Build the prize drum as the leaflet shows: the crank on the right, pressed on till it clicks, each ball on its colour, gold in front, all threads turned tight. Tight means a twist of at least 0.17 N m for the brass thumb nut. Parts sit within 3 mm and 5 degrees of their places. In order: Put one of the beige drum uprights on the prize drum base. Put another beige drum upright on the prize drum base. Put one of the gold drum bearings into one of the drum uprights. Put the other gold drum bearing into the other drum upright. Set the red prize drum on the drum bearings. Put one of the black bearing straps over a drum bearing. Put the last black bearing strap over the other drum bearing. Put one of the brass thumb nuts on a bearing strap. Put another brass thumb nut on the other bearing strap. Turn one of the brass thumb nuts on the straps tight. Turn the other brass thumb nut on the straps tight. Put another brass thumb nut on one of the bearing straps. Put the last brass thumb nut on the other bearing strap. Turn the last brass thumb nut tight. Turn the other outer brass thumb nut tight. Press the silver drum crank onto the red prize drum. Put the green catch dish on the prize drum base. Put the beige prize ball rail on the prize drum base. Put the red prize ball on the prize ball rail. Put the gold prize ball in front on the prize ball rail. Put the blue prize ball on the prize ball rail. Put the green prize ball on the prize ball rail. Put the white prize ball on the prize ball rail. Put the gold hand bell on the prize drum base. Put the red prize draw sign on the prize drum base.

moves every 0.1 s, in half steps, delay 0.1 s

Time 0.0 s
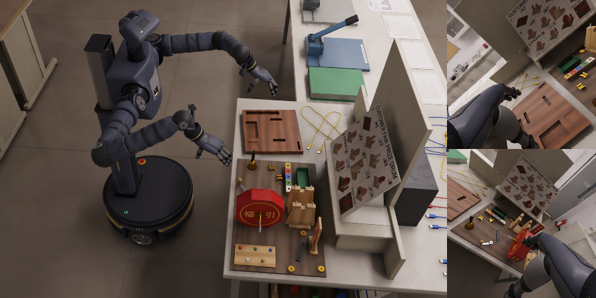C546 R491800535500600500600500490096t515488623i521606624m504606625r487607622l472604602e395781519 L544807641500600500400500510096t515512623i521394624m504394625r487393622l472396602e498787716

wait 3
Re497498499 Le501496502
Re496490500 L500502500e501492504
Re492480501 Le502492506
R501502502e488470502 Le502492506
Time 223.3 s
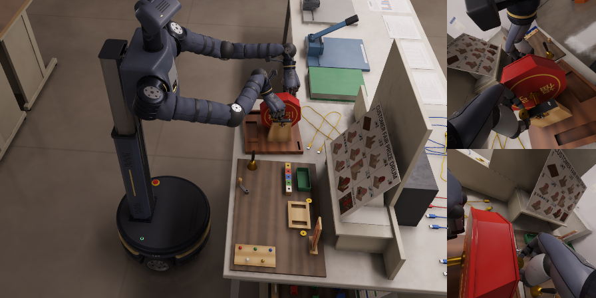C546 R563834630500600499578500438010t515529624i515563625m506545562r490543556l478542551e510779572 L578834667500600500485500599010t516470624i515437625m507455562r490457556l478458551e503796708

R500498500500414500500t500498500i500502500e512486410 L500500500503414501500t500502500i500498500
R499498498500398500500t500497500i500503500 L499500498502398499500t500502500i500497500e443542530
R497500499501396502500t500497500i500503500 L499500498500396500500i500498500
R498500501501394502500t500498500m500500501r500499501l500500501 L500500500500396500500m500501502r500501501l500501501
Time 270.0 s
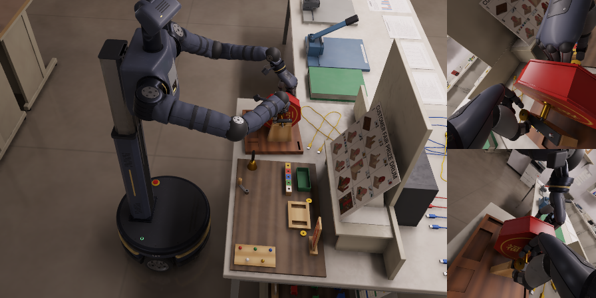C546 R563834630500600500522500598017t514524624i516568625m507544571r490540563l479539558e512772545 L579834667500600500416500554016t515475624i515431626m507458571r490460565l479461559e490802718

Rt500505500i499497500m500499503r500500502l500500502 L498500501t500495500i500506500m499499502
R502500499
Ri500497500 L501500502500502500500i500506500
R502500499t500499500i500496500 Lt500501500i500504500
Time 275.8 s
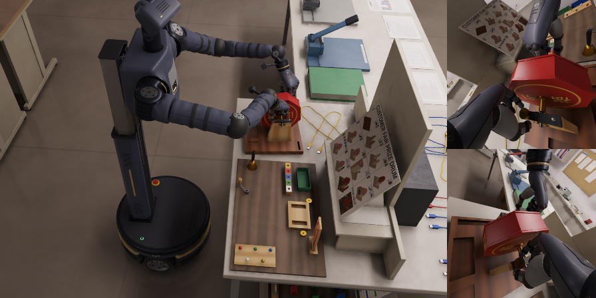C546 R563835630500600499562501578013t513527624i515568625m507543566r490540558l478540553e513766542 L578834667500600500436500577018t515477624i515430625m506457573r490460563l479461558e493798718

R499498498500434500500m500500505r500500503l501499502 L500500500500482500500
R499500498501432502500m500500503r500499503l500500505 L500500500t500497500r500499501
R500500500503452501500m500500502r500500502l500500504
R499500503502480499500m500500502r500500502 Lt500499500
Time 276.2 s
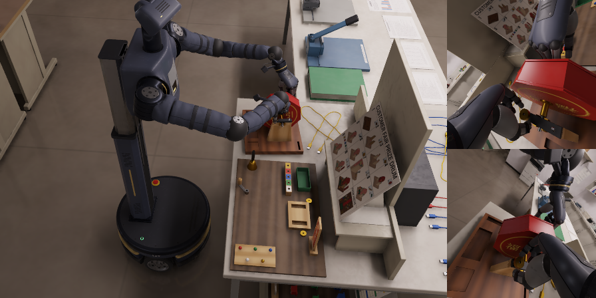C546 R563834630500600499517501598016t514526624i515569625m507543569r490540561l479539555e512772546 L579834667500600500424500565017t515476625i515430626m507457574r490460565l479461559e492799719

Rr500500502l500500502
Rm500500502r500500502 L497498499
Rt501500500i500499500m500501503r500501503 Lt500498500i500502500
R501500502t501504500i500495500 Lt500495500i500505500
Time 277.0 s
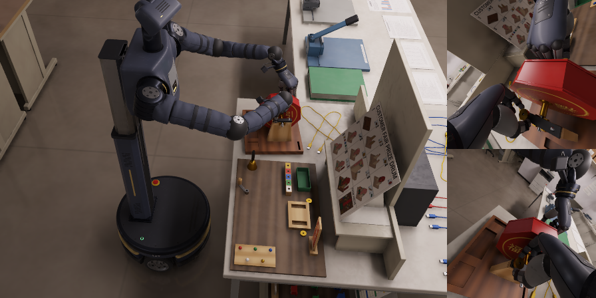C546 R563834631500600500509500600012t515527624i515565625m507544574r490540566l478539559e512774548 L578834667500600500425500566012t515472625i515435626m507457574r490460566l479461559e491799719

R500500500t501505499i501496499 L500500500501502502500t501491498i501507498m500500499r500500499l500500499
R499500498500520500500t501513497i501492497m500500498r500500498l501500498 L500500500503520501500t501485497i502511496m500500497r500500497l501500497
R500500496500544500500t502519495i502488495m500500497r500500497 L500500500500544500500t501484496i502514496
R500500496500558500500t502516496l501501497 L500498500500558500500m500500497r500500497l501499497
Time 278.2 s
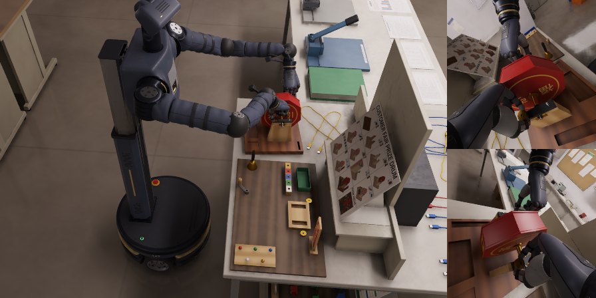C546 R563834630500600500572500569010t513529624i515563625m507544566r490540559l479540553e513765543 L578834667500600500487500599008t516470624i515438625m507457565r490459558l479459552e503793710

Rt506514496i502487496m500501498r499501498 Lt499486496i502513496
Rt506514496l500501499 Lt499485495i502514495l500499499
R502500499r500501499 Lm500499499r500499499
Rr500502499
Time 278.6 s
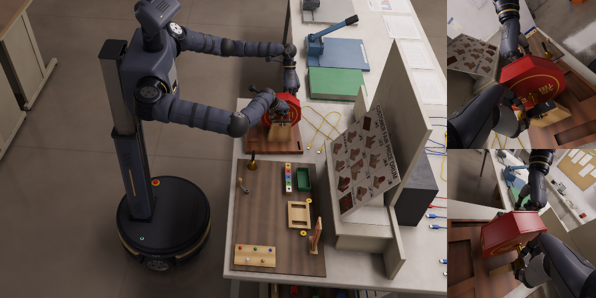C546 R563834630500600500572500569010t513529624i516563625m507545563r490542556l478541551e513765543 L578834667500600500487500599007t516469624i516439625m507456564r490458556l478458551e503793710

Lt499486496
hold
hold
Rt504510498i500491498 Lt499490497i501509497
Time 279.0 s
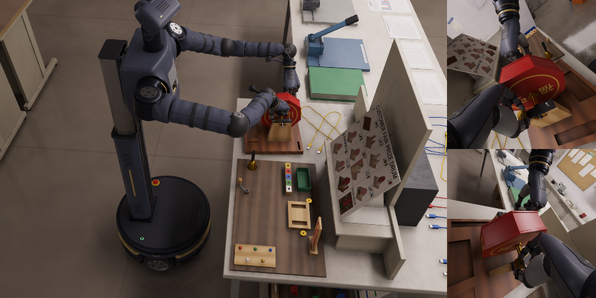C546 R563834630500600500572500569010t513529624i516562625m507545563r490543555l478542551e513765543 L578834667500600500487499599008t516469624i516439625m507455563r490458556l478458551e503793710

R502500499500498500500t501502500i500498500 L500500500500498500500t500498499i500502499
R499500498500476500500t500499500i500501500e499496496 L500500500500476500500t500501500i500499500
R499502498500452500500t500498500i500503500 L502500499500452500500t500502500i500498500
R500502500500442500500t500497500i500503500 L501500502499442498500t500503500i500497500
R500500500500440500500 L501500502499440498500
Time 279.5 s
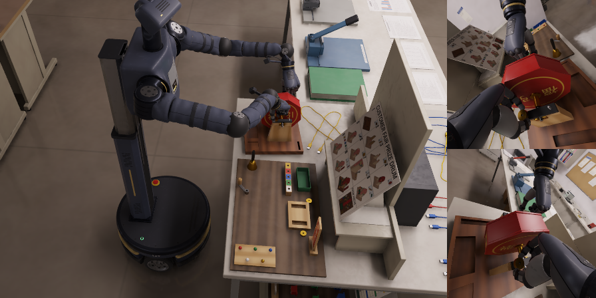C546 R563834630500600499558500581012t514528624i516565625m507545563r490543555l478542551e512765542 L578834667500600501469499595011t516472624i516436625m507455563r490458556l478458551e500794713

R500498500500440500500 L500500500500440500500i500498500
R498500501502460499500t501499500i500501500m500499504r500498504l501498502 L500500500500434500500t500501500m500501502r500501502l500501501
Ri500501500m500499505 L499500498500430500500i500498500m500501505r500503503
R500500500500498500500m500499505r500499504l501498503 L499498498500454500500t499501500m500500506r500501506l501503503
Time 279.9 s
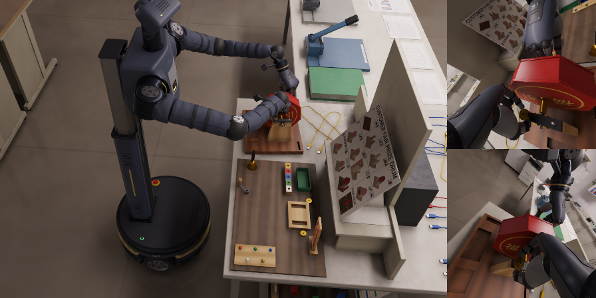C546 R563835630500600500523500597016t513525624i516567626m507545564r490543556l478542551e512771545 L579834667500600501429500570014t516474624i516434625m507455563r490458556l478458551e492798719

R499500498i500501500m499499505r500500504l500499505 L499498498500484500500m500501505
Rt501500500m499500505r500500504 L500500500m499501505l501501505
Rm500500505 L500502500500500500500i499499500m499501504r500500502l500500504
Rt500503500i499496500m500500504r500499504l500500503 Lt500497500i499501500m499500504r500501504l500500505
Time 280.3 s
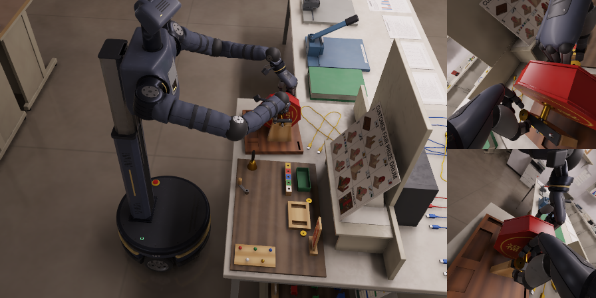C546 R563834630500600500522500598016t514525624i516568626m506543571r490541562l478539557e512771545 L578834667500600500416500554015t515475624i516432625m507457570r490459562l479461555e491799719

Rt500505500i499495500 Lt500496500i500503500
R501500502i500494500 L498500501
R501500502t500504500i500499499 Lt500501500i500503500
R500500500500502500500t501504499i501494498m500500499 L501500502500502500500i500503500
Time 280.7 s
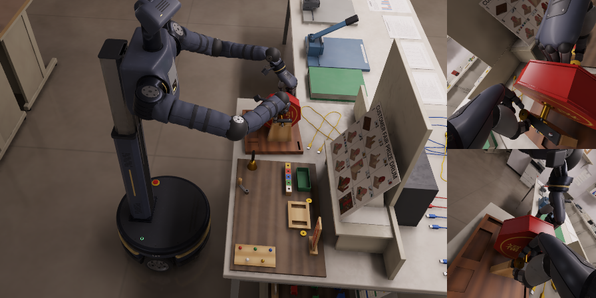C546 R563834630500600500522500598011t515528624i515565626m506543574r490540566l478539559e512771545 L578834667500600500416500554012t515472624i516434625m506457574r490460566l479461559e490799719

R500500500t501511497i501489497m500500497r500500497l501500498
R500500500500504500500t502516495i503483495 L500500500500504500500t500499500i499500500
R500500500500524500500m500500497r500500497l501501497e502480489 L500500500500524500500t500492499i500506499m500500499r500500499l500500499
R500500500500548500500m500500497r500500497 L500498500498548501500t501486497i502511497m500500497r500500497l501500497
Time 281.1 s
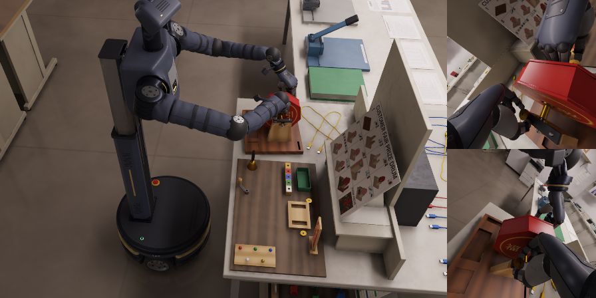C546 R563835630500600500524500597010t515529624i515563625m506543572r490540564l479539558e512771545 L578834667500600500417500556013t515474624i515435625m506457574r490460566l479461560e490799719

R499500498500558500500t501515496m500500497l501500498 L500498500498558501500t501485496i502514496
R499500498500560500500m500500497r500500497l500500498e502482493 L499498498500560500500t500484495i502515495m500500497r500500497l501499497
R500500500498562501500 L499498498500562500500t499485496m500500497r500500497l501500497
R502498499500562500500t507515496m500500497r500500497l500500498 L499498498500562500500m500500497
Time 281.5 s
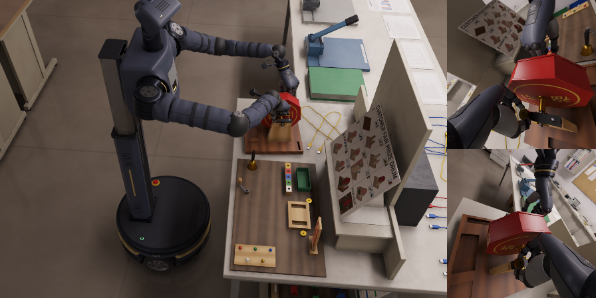C546 R563835630500600500560500580008t511530624i517562625m506544569r490540561l479540555e513764542 L578834668500600500445500584008t517470624i515436625m506457571r490460563l479461557e495796717

R502498499502544499500 L499498498500542500500t497491498i502511497m500500497r500500497l500500498
Rt510515496i500486496m500500497r500501497l500501498 L499498498500516500500t496490497i502512497m500500497r500499497l500500498
Lt495488496i502513496m500500497
Rt512515496m500501498l500501498 Lt495486495i503515495m500500497r500499498l500499498
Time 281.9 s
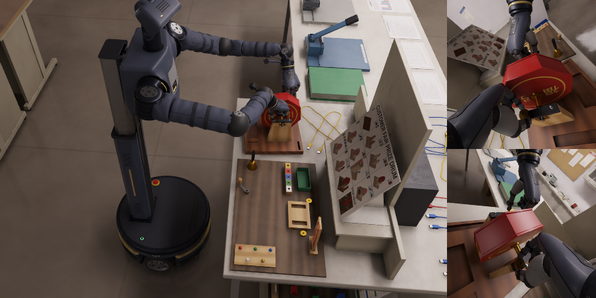C546 R563835630500600500581500558008t509530624i517562625m506544565r490541558l479540553e513765544 L578834667500600500473500596008t519470624i515437625m506457567r490460559l479461554e500794713

Rt511513496i501489496r500501499 Lt495489497i502513496
Rt504506499i500495499l501500500 L500500500500502500500t498495499i501505499m500500501l501500500
Rt499500500i500501500m500499501r500500501l500500501 L500500500500500500500t500501500i500499500r500500501l500501501
R501500497497480499500t499499500i500502500m500499501r500499501 L500498500500480500500t500502500i500498500
R499500498498452501500t500498500i500503500e499490492 L500500500500454500500t500503500i500497500
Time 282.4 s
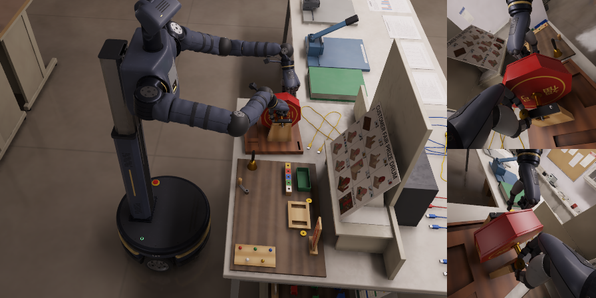C546 R563834630500600500581500558010t509528624i516562626m506544564r490542557l479541552e513765544 L578834667500600500473500596009t519470624i515436625m506457565r490459558l479460552e500794713

R498500501500440500500t500497500i500504500 L500500500500440500500t500503500i500497500
R498498501502440499500i500504500 L500500500500438500500
R500498500500442500500t502498500m500500502r500500502l500500501 L500500500500440500500
R500500500500460500500t503499500i499502500m500500506r500499504l501498503 L500500500500436500500t498501500m500500502r500500502l500500503
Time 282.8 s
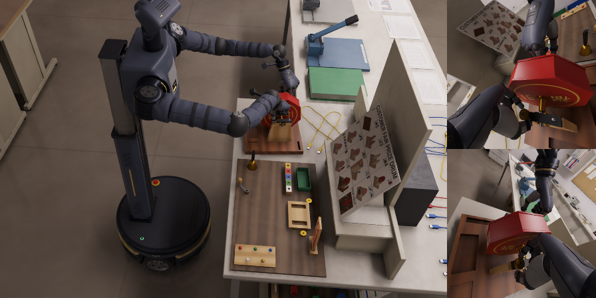C546 R563834630500600499552500586015t509525624i516567626m506544564r490541557l478541552e513765543 L578834667500600500437500578014t519474624i515432625m506457566r490459558l478461553e494797718

R498500501502482499500t504500500m500500506l500499503 L500500500500432500500t497501500m500499504r500501504
Rt504500501m500500506r500498503l501498503 L500498500500452500500t497501500m500500504l501501503
R500498500500500500500m500500504r500500502l501499503 L499498498500480500500m500499504r500501503l501500502
Rt502500500r500500502 L499500498m500500502
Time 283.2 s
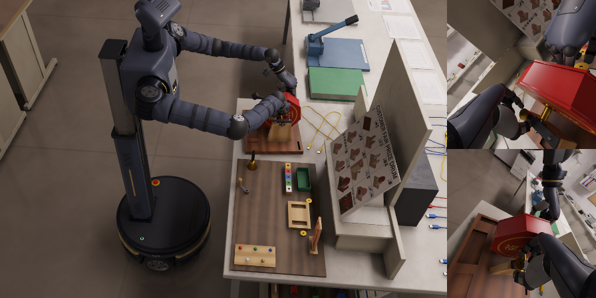C546 R563834630500600500535500594017t513524624i516569626m507543571r491540561l478540556e512768543 L579834668500600500410500544016t517475624i515431625m506456569r491460562l478461556e490800720

Rm500500502r500500502l500500502 Lt499500500m500500502r500500502l500500502
R500500500r500500502 Lm500500502
Rl500500502 Lm500500502r500500502l500500502
Rt500505500i499494500r499501502 Lt500495500i500505500m500500503r499499502
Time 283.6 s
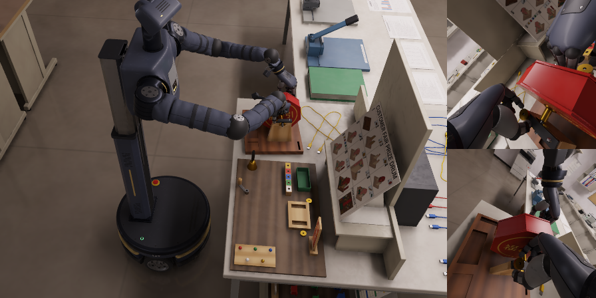C546 R563834630500600500535500594016t515524624i516569626m507543574r491539564l479539558e512768543 L578834667500600500409500542016t515475624i515431625m506456572r491460564l479462558e490800719

R502500499 L497500499m500500502
R502500499500502500500i500494500 Li500505500
Rt500499500i501493500e503492501 L498500501t500496500
Rt500505499i501494498 L498500501500502500500t500496499i501505499
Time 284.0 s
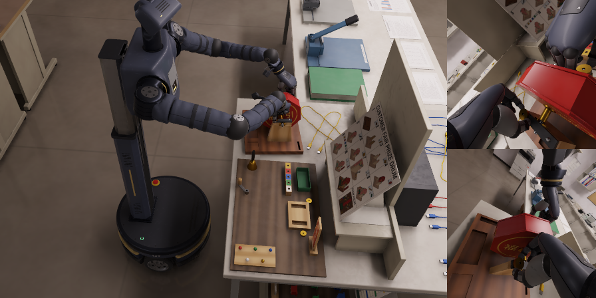C546 R563834630500600500536500593011t515528624i515564626m507543574r490540566l479539560e512768544 L578834667500600500409500542011t515471624i515435626m506456574r490460566l479461559e490800720

Rt501511497i502489496m500500497r500500497l500500498 Lt501491497i502511496m500500497r500500497l500499498
R500500500500510500500t501518495i502485494l501500497 L500500500500510500500t501486495i503517494l501500497
R497500499500534500500m500500497r500500497 L500500500500534500500m500500497r500500497l501500497
R497500499500554500500m500500497r500500497l501501497e498494490 L500498500500554500500m500500497r500500497l501499498
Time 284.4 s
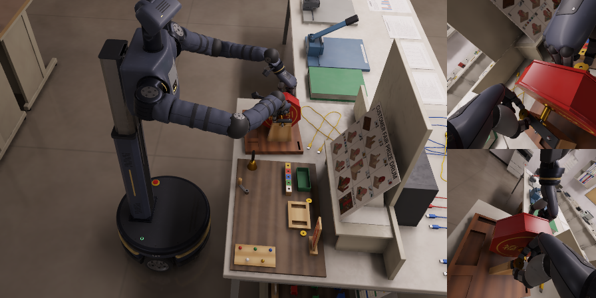C546 R563835630500600500542500591009t515528624i515562625m507543572r490540563l479539558e513767543 L578834667500600500412500548008t517470624i516436625m506456572r490460564l479461557e490800720

R497500499500562500500t503516496m500500497e495520491 L500498500500562500500t499486496m500500497l501500498
R499500498500564500500m500500497r500500497l500500498 L502498499499564498500t498486496i501514496m500500497r500500497l500500498
R501498497500566500500t508515496m500500497r500501497l500500498 L502498499499564498500m500500497l500500498
R502498499500556500500 L502498499500554500500m500500497r500499497l500500498
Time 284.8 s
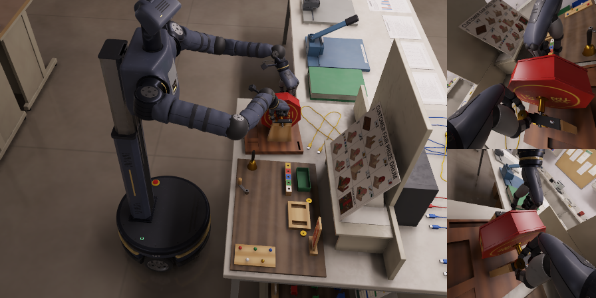C546 R563834630500600500578500562008t509529624i515561625m507543568r490540560l479539555e512767542 L578834667500600500444500583007t519469624i515438625m507456568r490460560l479461555e494796719

R503500501500530500500t510516496m500500497r500501497l500501498 L501498502500530500500
R500500500500510500500t512516496m500500497l500501498 Lt496487496i502513496m500500497r500499497l500499498
Lt499492498r500499498
Rt514517496i502487496m500501498r500501499l500501499 Lt500494498i501505498m500499498
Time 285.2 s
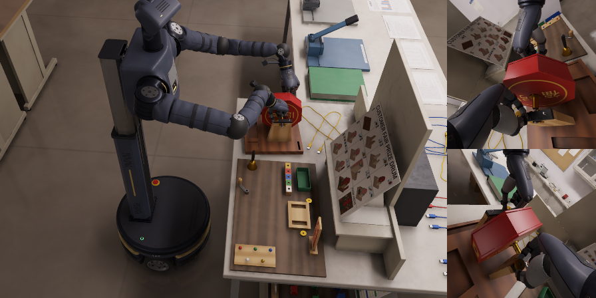C546 R563834630500600500589500546009t508528624i515561625m507544565r490541557l478540552e512769545 L578834667500600500461500592000t516460622i517448622m507456565r490459557l478460552e498795716

Rt511514497i501490497 Lt500494498i501505498l500499499
Rt504505499i500496499m499500500 Lt500498499i500501499m500500501r500500501l500500501
Rt492498499i500501500m500499501r500499500l500499501 L503500501500498500500t499508502i499492502m500501505r500500504l500500503
Rt492497499i500503500 L502500499500478500500t499515503i498485503m500501510r500501509l501502507
